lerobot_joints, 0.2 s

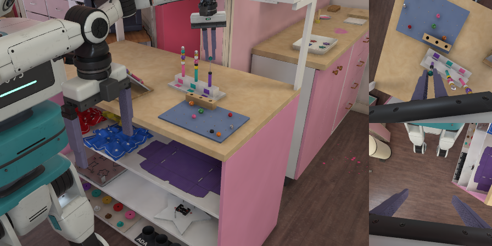R joints 113 7 -87 93 -67 94 -93, 371 37 235, 0 0 -100, 0 100 0, 128. L joints 61 108 -57 66 -83 93 -101, 223 752 175, 7 4 -100, -88 -47 -8, 15. Torso joints 378. Base. Camera 853 -380 665, -47 71 -52, 84 55 -1
{"right_j1.pos": 112.8, "right_j2.pos": 7.2, "right_j3.pos": -87.3, "right_j4.pos": 92.6, "right_j5.pos": -67.1, "right_j6.pos": 94.3, "right_j7.pos": -93.2, "right_grip.pos": 100, "left_j1.pos": 60.8, "left_j2.pos": 107.7, "left_j3.pos": -57.3, "left_j4.pos": 66.1, "left_j5.pos": -83.2, "left_j6.pos": 93.5, "left_j7.pos": -100.7, "left_grip.pos": 12, "t1.pos": 378.4, "forward.pos": 0.0, "left.pos": 0.0, "turn_left.pos": 0.0}

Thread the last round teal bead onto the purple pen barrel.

{"right_j1.pos": 112.8, "right_j2.pos": 7.2, "right_j3.pos": -87.3, "right_j4.pos": 92.6, "right_j5.pos": -67.1, "right_j6.pos": 94.3, "right_j7.pos": -93.2, "right_grip.pos": 100, "left_j1.pos": 61.2, "left_j2.pos": 108.4, "left_j3.pos": -64.5, "left_j4.pos": 67.9, "left_j5.pos": -80.4, "left_j6.pos": 87.1, "left_j7.pos": -100.4, "left_grip.pos": 9, "t1.pos": 378.4, "forward.pos": 0.0, "left.pos": 0.0, "turn_left.pos": 0.0}
